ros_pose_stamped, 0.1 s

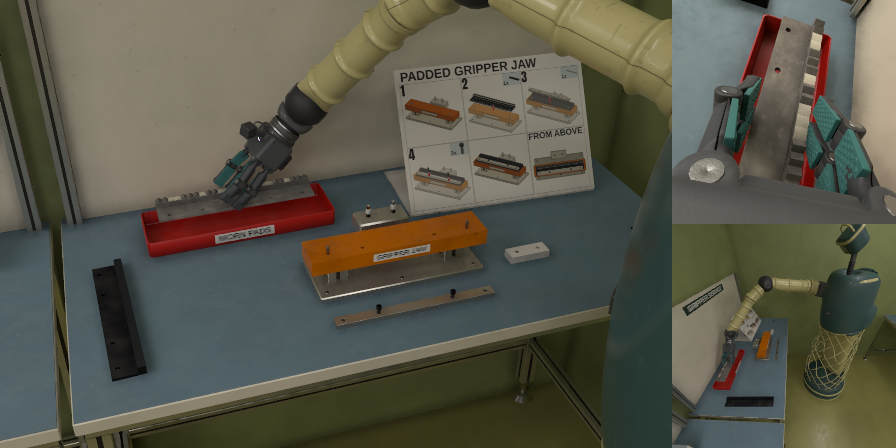R 1019 -259 89, 44 55 -71, 78 -62 0, 55. Camera 49 793 936, 47 -69 -55, -83 -56 -1
pose: {position: {x: 1.0189, y: -0.2592, z: 0.0887}, orientation: {x: -0.833, y: -0.401, z: -0.343, w: 0.167}}
gripper: {position: 0.0554}

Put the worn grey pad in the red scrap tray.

pose: {position: {x: 1.0192, y: -0.2596, z: 0.0643}, orientation: {x: -0.833, y: -0.400, z: -0.343, w: 0.167}}
gripper: {position: 0.0455}
